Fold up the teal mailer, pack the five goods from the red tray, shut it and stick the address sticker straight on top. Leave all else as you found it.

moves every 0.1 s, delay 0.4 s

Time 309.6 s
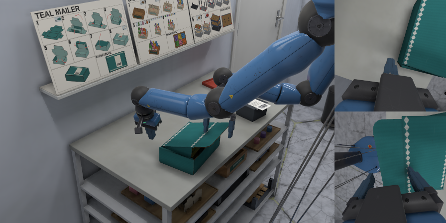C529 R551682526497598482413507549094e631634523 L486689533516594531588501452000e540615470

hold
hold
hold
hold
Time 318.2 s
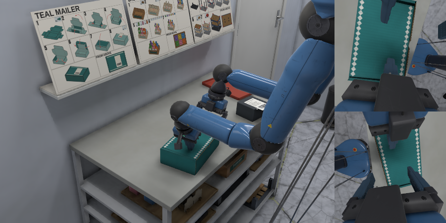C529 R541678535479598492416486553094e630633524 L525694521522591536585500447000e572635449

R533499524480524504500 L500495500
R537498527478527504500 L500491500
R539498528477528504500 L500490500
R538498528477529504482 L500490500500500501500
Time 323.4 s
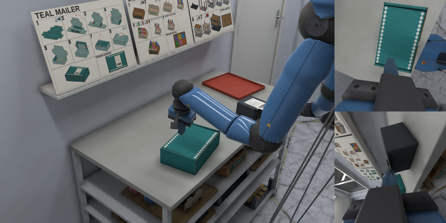C529 R624694610404509528507600493000e663635537 L514676522502594535586516451000e572635450

hold
R501498500
R503493499
R505490498
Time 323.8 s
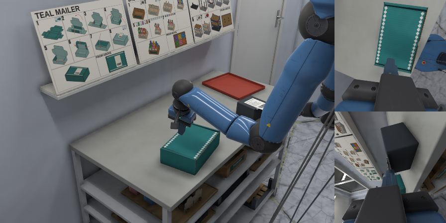C529 R624694610404508528506600493000e663635538 L515676522502594535586516451000e572635450

R507488497
R514484495
R519480492
R511478485502499501500 L500501500
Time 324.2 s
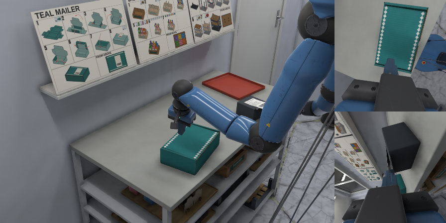C529 R625692610404509528507599492000e663636535 L514676523502594534586516451000e572635450

R497479479504498502500 L500501500
R477487477505497503500 L500500500500501500500
R462495477506496503500 L500500499
R456500478506497503500
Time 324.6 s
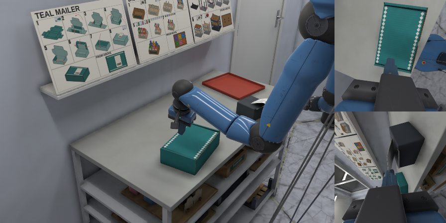C529 R631684607404510528508599493000e662637529 L515676522502594534586516451000e572635450

R456501478505497503500
R457501477504497503500 L500500500
R458501477503497503500
R458501476502497503500 L500500500
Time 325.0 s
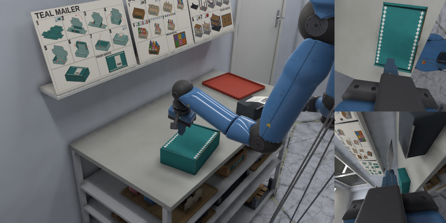C529 R620680597403504524505600501000e657638518 L515677522502594534585516450000e572635450

R459501475502497502500
R459501475501497502500 L500500500
R459501474500497502500
R460501472500497501500 L500501500500501501500
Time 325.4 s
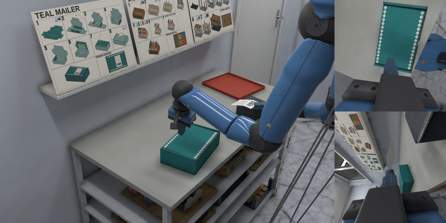C529 R600680587402499519500600506000e657637510 L514677522502594534585516451000e572635450

R461501471499497501500
R462501470498496500500
R462502469498496500500
R463502469498496499500
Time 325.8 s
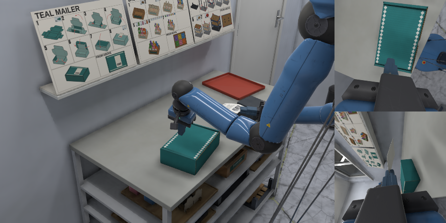C529 R582680576401496515497600507000e661637506 L514677522502594534585516450000e572635450

R463502468497495498500
R463501467497495497500
R464501466497495496500 L500501499
R465501465497494495500
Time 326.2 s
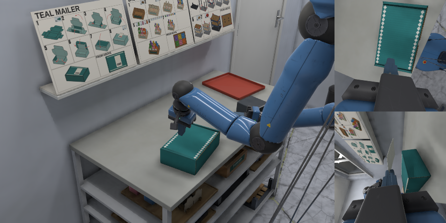C529 R565681563401495510496600504000e666637508 L514677522502594534585517450000e572635450

R466502466497494494500
R472501472497495495500
R480501479498497496500
R489501489499498498500
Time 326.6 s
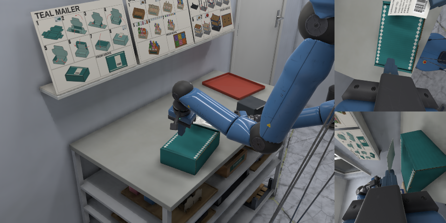C529 R548681548400500503500600500000e666637513 L514677522502594534585517450000e573635450

hold
hold
hold
hold
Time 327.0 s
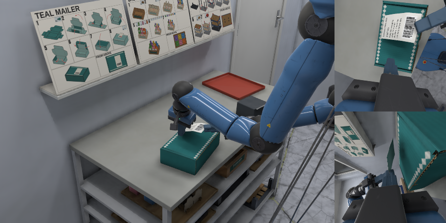C529 R538681537400506497507600496000e662637517 L514677522502594534585517450000e573635450

hold
L502502511500500501500
R500501500500500499500 L505505523501500502500
R500502500500499499500 L507506531502500502500
R500503501 L508507535502500502500
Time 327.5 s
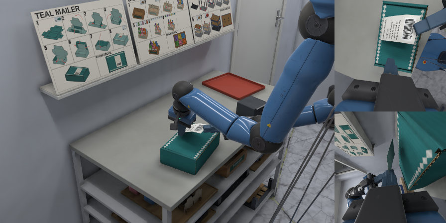C529 R537681537400507496507600496000e662637517 L514677522502594534585517450000e573635450

R500503501 L508507537502500503500
R500503500500499499500 L507506534502499503500
R500505500499499499500 L504503521
R500508500499500499500 L502502506
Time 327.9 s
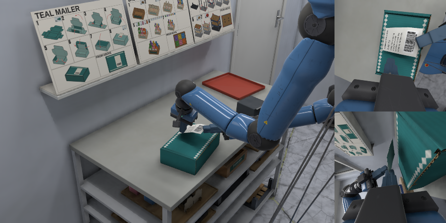C529 R537682537400507495508600496000e662637517 L517680533499593536584520450000e572634453

R501510499 L500506500500500499500
R502510498500500499500 L500512499499500498500
R502510498499500498500 L499514499499500498500
R502510499499500498500 L500515500499500497500
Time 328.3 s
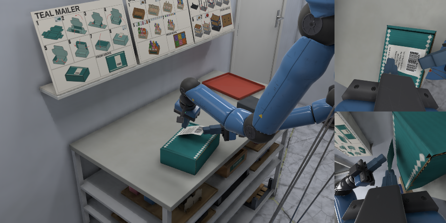C529 R537684537401508494509599495000e660637517 L519682545496593537584523451000e570632459

R502511499499500498500 L500515500498500497500
R503510499499500498500 L500515500498500498500
R502505499 L500513500499500498500
L500510500499500498500
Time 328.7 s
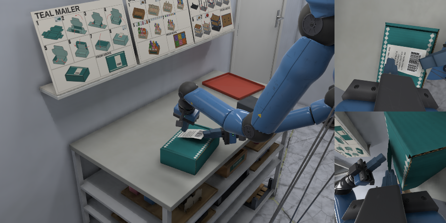C529 R538689537401511494511599494000e659638518 L519688544499593536585520451000e569632460

L500510499499500498500
L500513499499500498500
L500513499
hold
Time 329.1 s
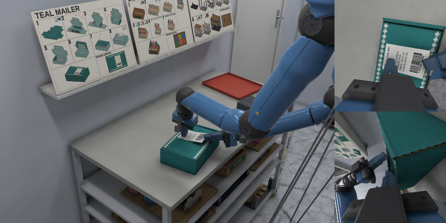C529 R539692536401513494513599493000e658638518 L519694545503594534585516450000e567631462

hold
hold
hold
R500499500500500500514
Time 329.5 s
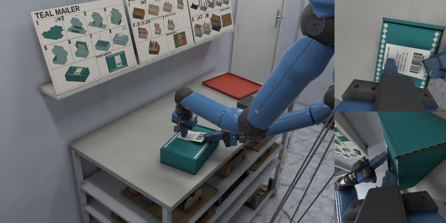C529 R539692536401512495513599493000e657637519 L519694545504594534586514450000e566630464

R500498500
R501499499
R503500500
R513500500
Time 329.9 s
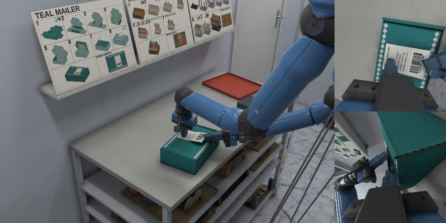C529 R539692536401512495513599493000e658638518 L519694545504594534586514450000e566630464

R525498501499499499500 L500511499
R531494502498500498500 L501504499498500499500
R530488502498500496500 L503496498498500498529
R520481501496499493500 L510493493498500496500
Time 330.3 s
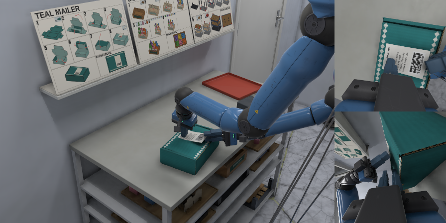C529 R540690536401512495512599494014e658638518 L519694545504594534586514450000e566630464

R511475500494500491500 L518494488498500496500
R507474499495501491540 L524495486498500496500
R506478499496500492540 L527496484498500496500
R504486500497500495540 L521499488498501496500
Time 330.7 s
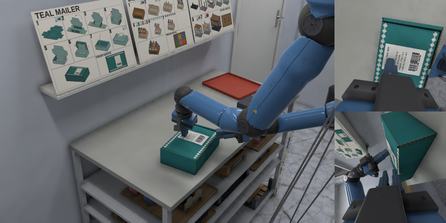C529 R552687537402517493518598491014e671636512 L520693544506595532586511450000e566630464

R501495501498500498540 L509506495
R499500501499500500536 L501510500
L499511501
L499510501
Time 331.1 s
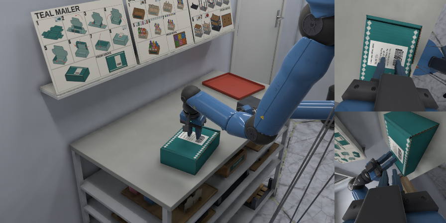C529 R555676537405529492530594484017e679634508 L530691537512595529586504450029e571633458

L500511499
L500513499
hold
hold
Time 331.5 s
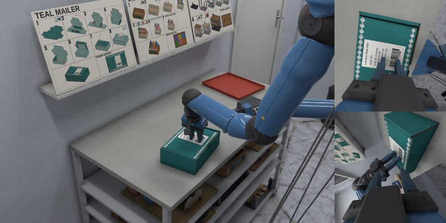C529 R555676537405529492530594483054e680634507 L531694537514595528586503449028e572633458

L501513499
hold
hold
hold
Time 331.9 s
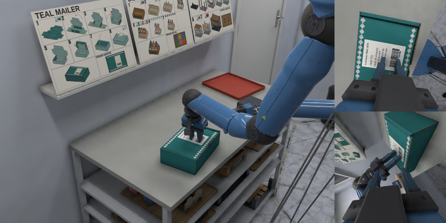C529 R556675536405529492530594483060e680634507 L531694537513595529586503449028e571633458

R498501502
R497502503
hold
hold
hold
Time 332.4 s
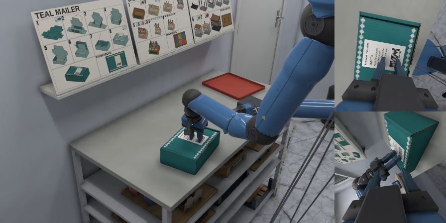C529 R556675536405529492530594483060e680634507 L531694537513595529586503449028e571633458

L499498497501499502500
L497483494502499504532
L488471489503500505500
L479470480503500505500
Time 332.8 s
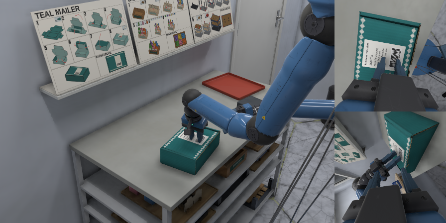C529 R556676537405529492530594483060e679634508 L531694537513595528586503449028e571633458

L474475475503500505500
L472481474502500504500
L475486480501500503500
L482491486
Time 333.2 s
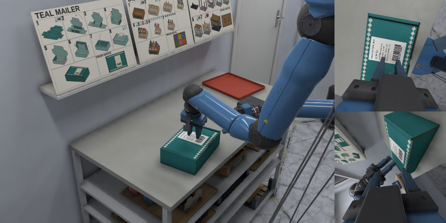C529 R555676538405529492530594483060e679634508 L527686534507595531586510450033e574634454

L490496493500500501500
hold
hold
hold
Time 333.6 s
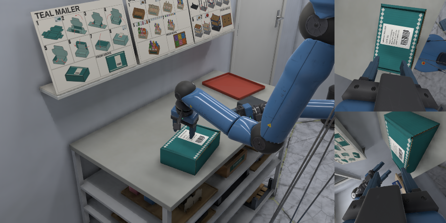C529 R555676537405529492530594483060e679634507 L516678523502594534585516450060e573635450

hold
hold
hold
hold
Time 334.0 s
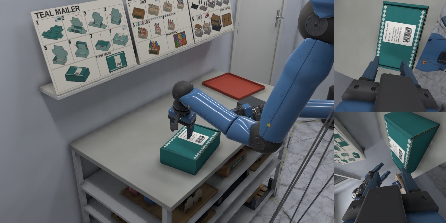C529 R555676537405529492530594483060e679634508 L515677522502594534585517450060e573635450

R500500500
hold
hold
hold
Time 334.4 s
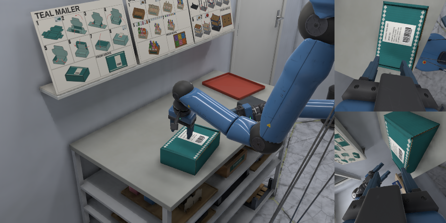C529 R555676537405529492530594483060e679634508 L515677522502594534585517450060e573635450

hold
hold
hold
hold
hold
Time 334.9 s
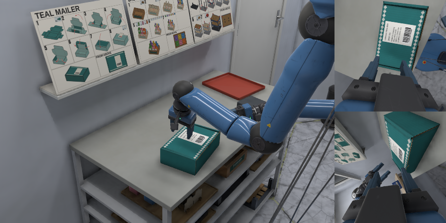C529 R555676537405529492530594483060e679634508 L515677522502594534585517450060e573635450

hold
hold
hold
hold
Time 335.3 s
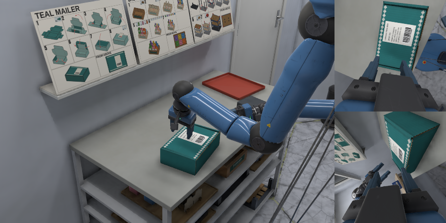C529 R555676537405529492530594483060e679634508 L515677522502594534585517450060e573635450

done
